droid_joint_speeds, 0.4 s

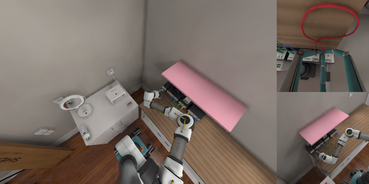R joints 98 -15 -119 88 46 -83 58, 648 243 802, 74 -8 -67, 37 88 31, 9, tips 0 -7 199, 9 9 198, -11 7 199. Torso joints 254. Base. Camera 129 48 1759, 30 35 -89, 76 -65 0

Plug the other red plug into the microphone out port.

[-0.11, 0.00, 0.07, -0.14, -0.08, 0.00, -0.13, 1.00, 0.000, 0.000, 0.000, 0.000, 0.000, 0.000, 0.000, 0.000, 0.000, 0.000, 0.000, 0.000, 0.000]
